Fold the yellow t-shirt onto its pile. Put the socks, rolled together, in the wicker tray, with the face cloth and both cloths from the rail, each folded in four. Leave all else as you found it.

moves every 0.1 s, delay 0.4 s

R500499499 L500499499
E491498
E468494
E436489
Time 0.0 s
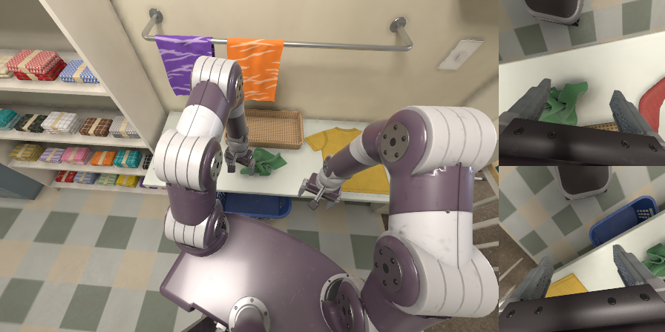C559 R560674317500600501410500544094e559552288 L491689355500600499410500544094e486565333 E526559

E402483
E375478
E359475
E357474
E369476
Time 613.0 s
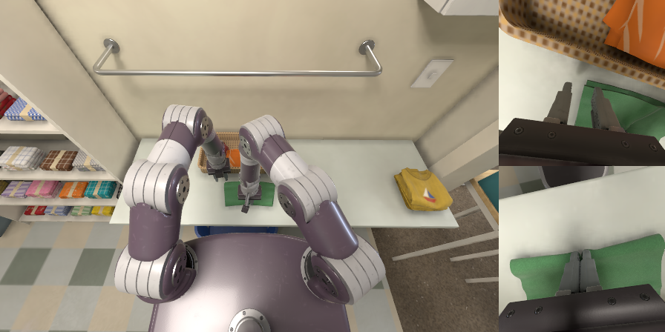C557 R502717338500600500400500501006e509591326 L469707362500600500599500513033e465587332 E500557

hold
hold
hold
R500500499505500503500 L501499499
R500500499509500506500 L503499499500501500500
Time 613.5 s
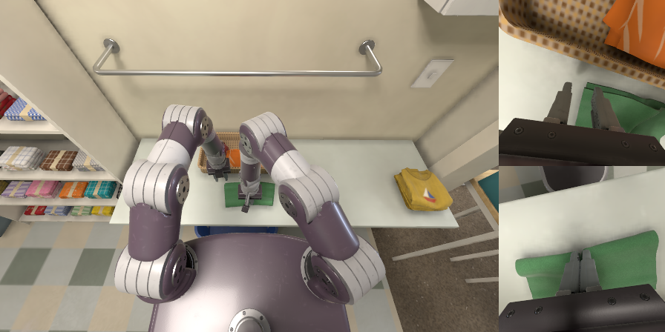C557 R502714337500600499400500501006e509588326 L469707362500600500599500513033e465587332 E500557

R500500498511500507500 L505498498500502500500
R500500499510500507500 L506498498
R501500500507499508500 L506499499500501500500
R501500500503499510500 L507499499500502500503
R500500499500499511500 L509500499500502500500
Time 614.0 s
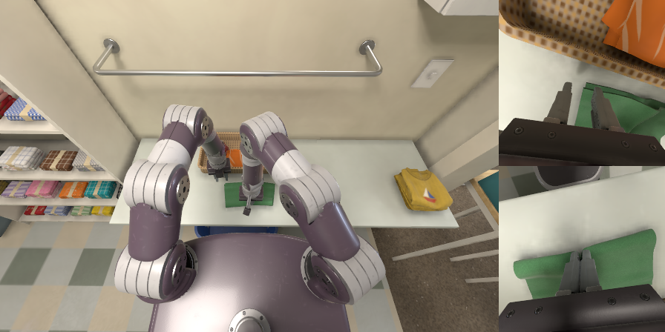C557 R502715338495600508400495501006e509588325 L469707362500600500599500513033e465587332 E500557

R500500498499499512500 L512500498500502500500
R501500498499499512500 L514500498500503500500
R501500499498499512500 L516499498
R501500499497499511500 L519500498500502500500
R501500499497499511500 L522501498501502500500
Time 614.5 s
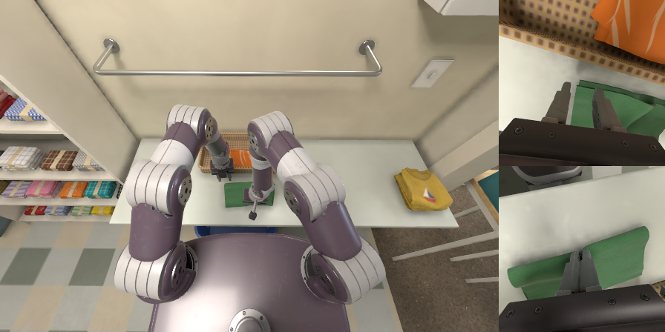C557 R502715338479597515402479499005e514589327 L473707362500600500600500510036e467587331 E500557

R500499499497499512500 L525501498501503500500
R499498499497499511500 L527500498500503500500
R500499499498499507500 L529501498500502499500
R500500498499499503504 L530502497500502499503
Re502500496 L532502497500502499500
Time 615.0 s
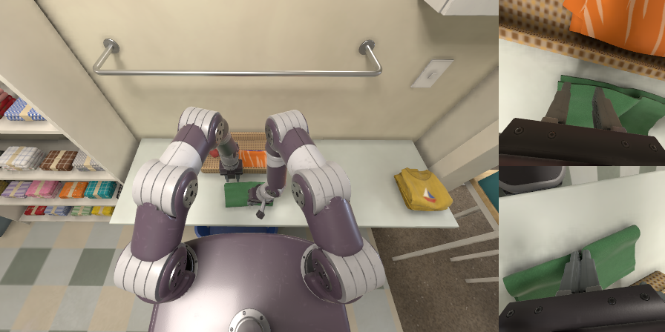C557 R502715338459591511409459498005e524593333 L483708361499600500600501505036e474588330 E500557

L531501497500502500500
R500499499 L520500497500502500500
hold
hold
hold
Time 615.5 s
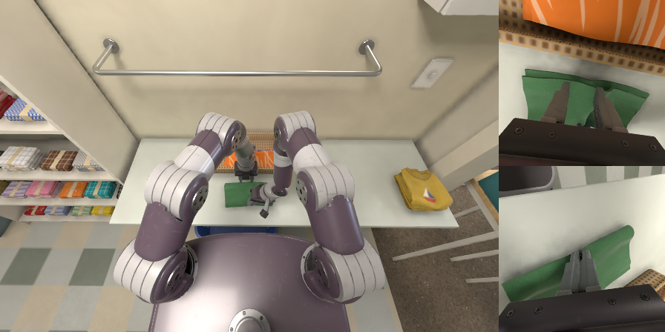C557 R502715337451587508413451499005e529595335 L499709360500600500600500501039e484591328 E500557

hold
hold
hold
hold
L499500500
